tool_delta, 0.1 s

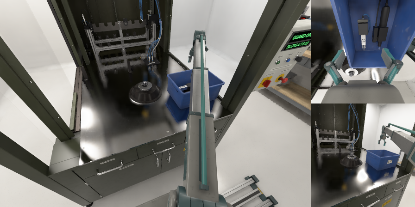R 311 524 1020, 0 100 0, 36 0 -93, 96. Camera 801, 0 69 73, 100 0 0

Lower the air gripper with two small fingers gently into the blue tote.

done
